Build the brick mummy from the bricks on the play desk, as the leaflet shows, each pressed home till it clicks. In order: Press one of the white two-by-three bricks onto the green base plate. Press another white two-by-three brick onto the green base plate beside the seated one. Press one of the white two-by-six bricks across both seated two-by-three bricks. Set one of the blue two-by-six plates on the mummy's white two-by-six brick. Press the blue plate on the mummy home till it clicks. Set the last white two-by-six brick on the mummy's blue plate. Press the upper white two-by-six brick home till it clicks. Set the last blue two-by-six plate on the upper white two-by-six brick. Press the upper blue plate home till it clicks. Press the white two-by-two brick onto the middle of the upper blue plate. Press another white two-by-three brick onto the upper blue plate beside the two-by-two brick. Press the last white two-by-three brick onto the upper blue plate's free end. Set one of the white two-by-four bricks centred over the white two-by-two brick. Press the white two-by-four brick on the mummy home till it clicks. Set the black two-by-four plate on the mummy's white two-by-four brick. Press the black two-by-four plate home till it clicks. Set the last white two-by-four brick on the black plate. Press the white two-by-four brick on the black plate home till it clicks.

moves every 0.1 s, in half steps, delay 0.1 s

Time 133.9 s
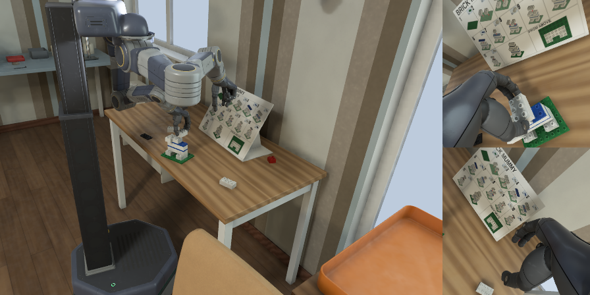C528 R511614550500600500554500584053t515513624i524581625m506581625r490540566l479539560e484565450 L470661584500600501444501417042t515481624i524424626m506424625r490457556l478458551e400636611

hold
hold
hold
hold
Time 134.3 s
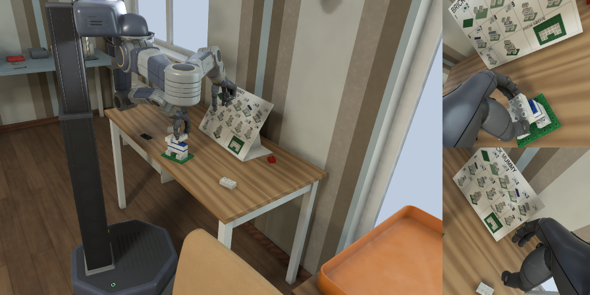C528 R511614550500600500554500584053t515513624i524581625m506581625r490540566l479539560e484565450 L470663581500600500444500417042t515481624i524424626m506424625r490457556l478458551e401636611

hold
hold
L498500502
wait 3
L500500502500500498500
L502502502500500496500
L500506500
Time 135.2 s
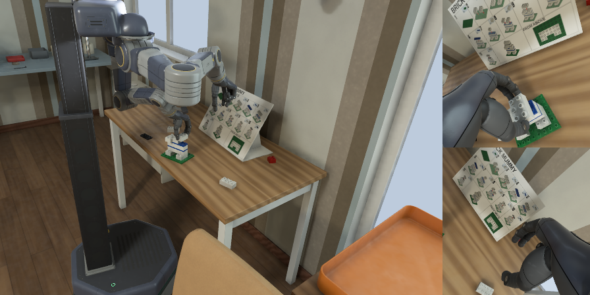C528 R511614550500600500554500584053t515513624i524581625m506581625r490540566l479539560e484565450 L470664581501600500444501417042t515481624i524424626m506424625r490457556l478458551e401636611

L498510500
L498514500
L498518502
L496516504
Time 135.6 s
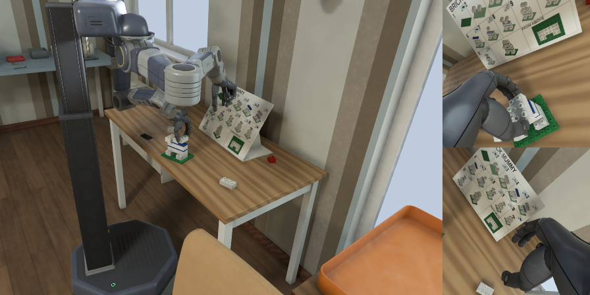C528 R511614550500600500554500584053t515513624i524581625m506581625r490540566l479539560e484565450 L471666581501600500444501417042t515481624i524424626m506424625r490457556l478458551e400636611

L494510504
L494508504
L496508502
L498506502t500477495m500512497
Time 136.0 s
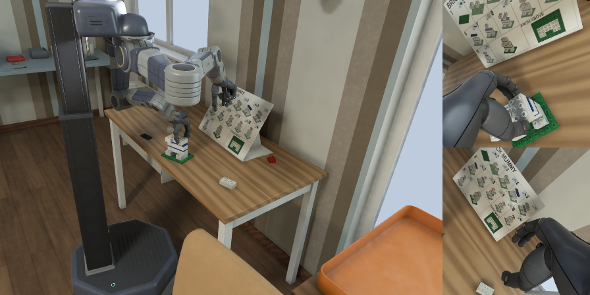C528 R511614550500600500554500584053t515513624i524581625m506581625r490540566l479539560e484565450 L470669582502600500444501417042t515481624i524424626m506424625r490457556l478458551e398636611

L498504502
hold
hold
L496508502498500502500t502469491i498516496m500516495
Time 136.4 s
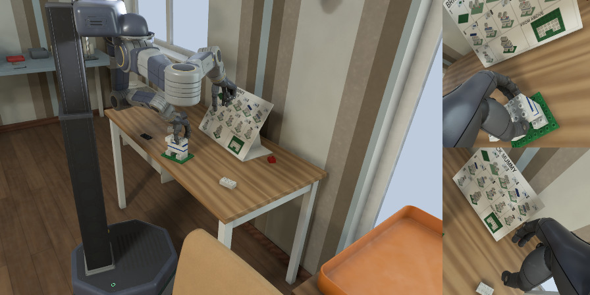C528 R511614550500600500554500584053t515513624i524581625m506581625r490540566l479539560e484565450 L470670582502600500444501417042t515481624i524424626m506424625r490457556l478458551e398636611

L496512502t502467490i498518496m500517495
L494516502496502504500t502466490
L494520502496502504500t502466489
L494516502496500504500
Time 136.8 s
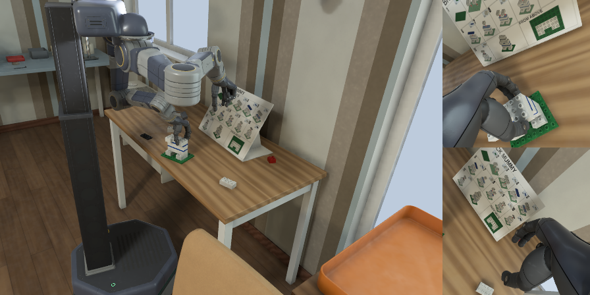C528 R511614550500600501554500584053t515513624i524581625m506581625r490540566l479539560e484565450 L470671582501600498444499417041t515481624i523425625m507425625r490457556l478458551e397636611

hold
hold
hold
L494510502502500500500t501482496i499509498m500508498
L496504502504500500500t500499500i500500501m500501500
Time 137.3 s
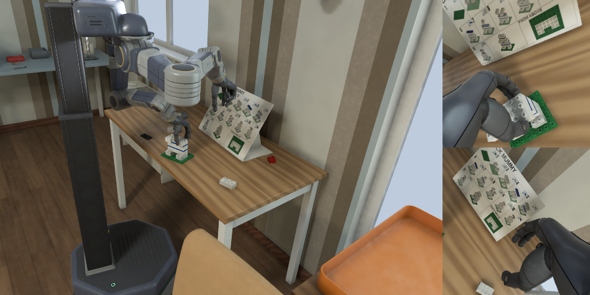C528 R511614550500600501554500584053t515513624i524581625m506581625r490540566l479539560e484565450 L470671582501600497444498417041t515481624i523425625m507425624r490457556l478458551e396636611

L496502502504502500500t500501500i500498500m500499500
L496500502502502498500t500502500i500497500m500497500
L498498502502500498500t500503500i500496500m500496500
L498498500t500505500i500495500m500495500r500501502l500501501
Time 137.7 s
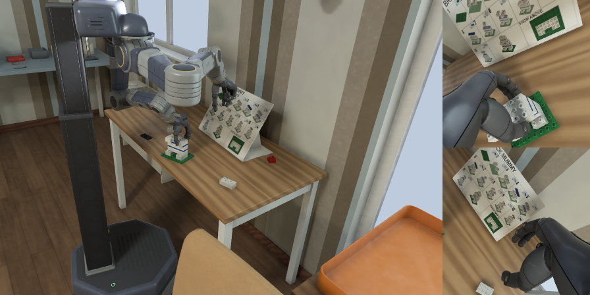C528 R511614550500600500554500584053t515513624i524581625m506581625r490540566l479539560e484565450 L470671582501600500444501417046t515484624i523423625m507423625r490457556l478458551e397636611

Lt500504500i500498500m500497500r500503503l501503503
Lt500501500r500501505l501502506
Lm499500501r500501503l501502505
Lr500500502l500500502
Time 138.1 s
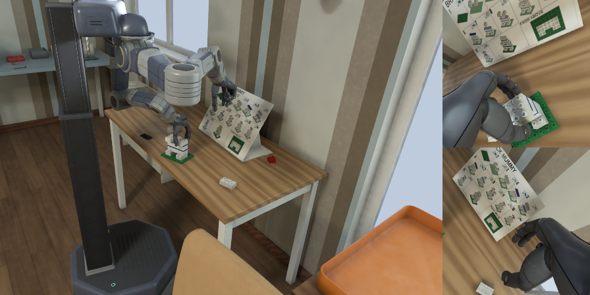C528 R511614550500600500554500584053t515513624i524581625m506581625r490540566l479539560e484565450 L470671582501600501444501417054t515488624i523419625m507419625r490459559l478460554e397636611

Lr500499504l500500502
Lr500499504
R498498498 L498494502t500504500i500496500m500496500l501501502
R505496482500506500500 L500474500500502500500t500512500i500487500m500488500r500501501l501500502
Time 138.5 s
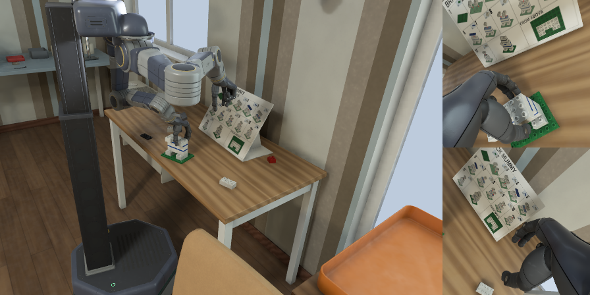C528 R511614550500600500554500584053t515513624i524581625m506581625r490540566l479539560e484565450 L470671582502600501444501417053t515488624i523419625m506419626r490458564l478461557e397636611

R514494461500512500500e465490478 L506458492500508500500t500515500i500484500m500485500r500501501
R526496433500524500500 L532470466500526500500
R533498412500534500500 L562494442500544500500r500501501
R538498404500540500500e422498463 L572508432500556500500
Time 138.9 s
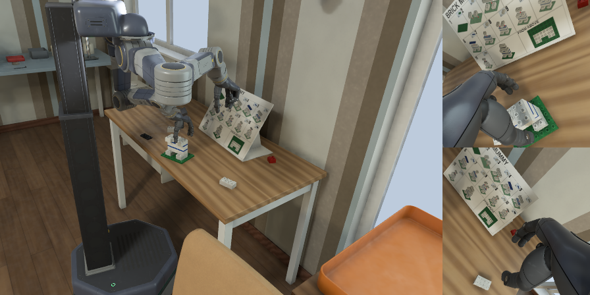C528 R515614542500600500562500579053t515513624i524581625m506581625r490540566l479539560e476564445 L474665579502600500437501423082t515501624i523404626m506405626r490459565l479461559e402636611

R538498404498542500500e431494474 L570514436500560500500e540494496
R533498416498536500500e445496483 L564514442498562500500
R526498431500528500500e455498487 L562514444498562500500e532488500
R519502449500520500500 L559516445498562500500e538488502
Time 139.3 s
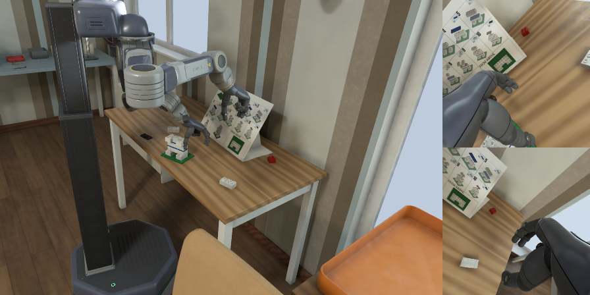C528 R523614521500600500582500557053t515513624i524581625m506581625r490540566l479539560e461563439 L489667565501600500410501457085t515503624i523403625m506403626r490460566l479461559e413635610

R514502465498512498500 L559514445498562500500
R507502482 L559516445500562500500
L562514444500562500500
R496498502500500500500 L564516440498562500500
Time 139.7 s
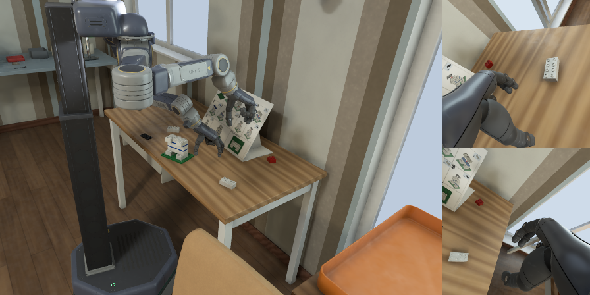C528 R527614513500600500587500548053t515513624i524581625m506581625r490540566l479539560e456564438 L503671553500600500400500502085t515503624i523403625m506403626r490460566l479461559e423632610

L564518438498562500500
L562518442498554498500
L555520449498542498500
L534526470498528498500
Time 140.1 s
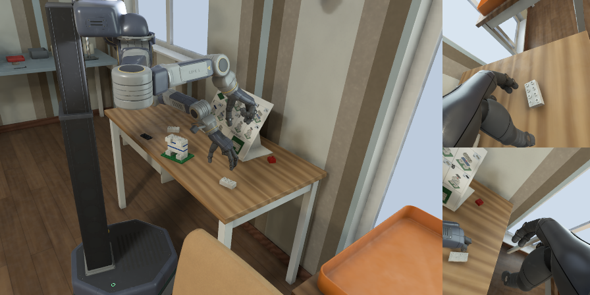C528 R527614513500600500588500548053t515513624i524581625m506581625r490540566l479539560e455564438 L517675539499600501411499545085t515503624i523403625m506403626r490460566l479461559e439625608

L513530489498516498500
L500522498
L498506502498502500500
hold
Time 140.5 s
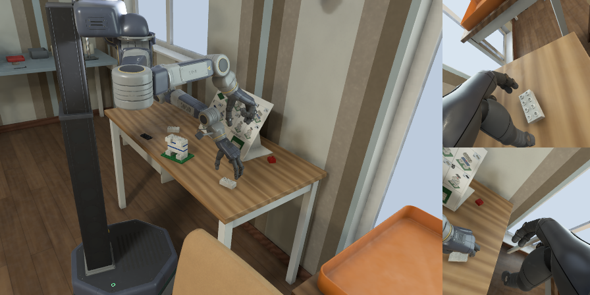C528 R527614513500600500588500548053t515513624i524581625m506581625r490540566l479539560e455564438 L522680535500600501418500557085t515503624i523403625m506403626r490460566l479461559e445621605

hold
hold
hold
R498498502
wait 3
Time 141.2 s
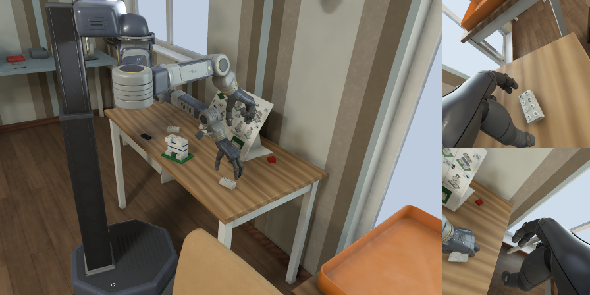C528 R527614513500600500587500548053t515513624i524581625m506581625r490540566l479539560e456564438 L522680535500600500418500557085t515503624i523403625m506403626r490460566l479461559e445621605

L500502496t500494500i500505500m500504500
L503506490
L503508488m500504500
L503508490500502500500t500496500
L503508490t500489500i500505500m500506499r500500498l500500498
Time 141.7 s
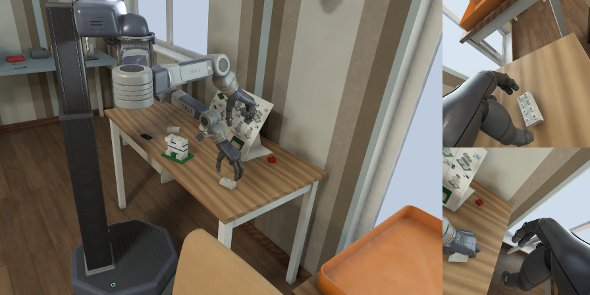C528 R527614513500600500587500548053t515513624i524581625m506581625r490540566l479539560e456564438 L523682533500600500418500557075t515497624i523408625m506407626r490460566l479461559e446620603

L503510490500502498500t500501500i500501500m500501500r500500501l500501500
L500520496t500503500r500500501l500500501
L498530500m500498500r500500501
L498528500
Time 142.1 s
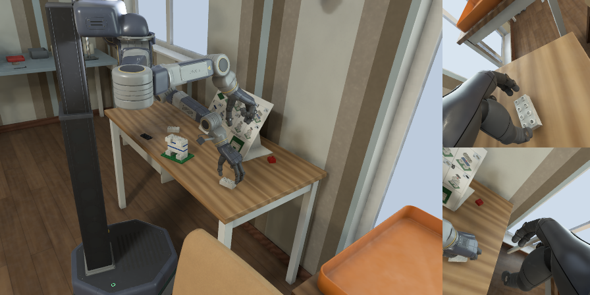C528 R527614513500600500587500548053t515513624i524581625m506581625r490540566l479539560e456564438 L524685531500600501419500559070t515495624i523410625m506410625r490460566l479461559e447618600

L498516502
L498506502
hold
L496498500
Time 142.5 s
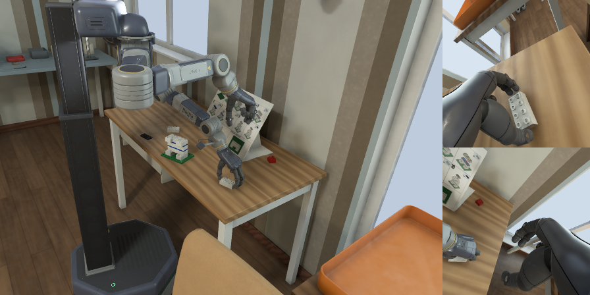C528 R527614513500600500587500548053t515513624i524581625m506581625r490540566l479539560e456564438 L524689531500600500419500559073t515497624i523409625m506409625r490460566l479461560e447618599

hold
Lt500496500i500504500m500504500
Lt500488500i500512500m500512500
Lt500488500m500512500
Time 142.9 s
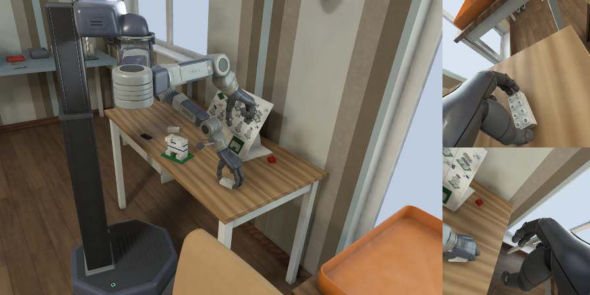C528 R527614513500600500587500548053t515513624i524581625m506581625r490540566l479539560e456564438 L523689531500600500419500559072t515496624i523410625m506410625r490460566l479461560e447618599

Lt500498500i501500500m500501500
Lt500490500i500501500m500501500r500500498l500500498
Lt501481499i499506500m500506499r500500497
Lt501477497i499510499m500510498r500500497l501500497
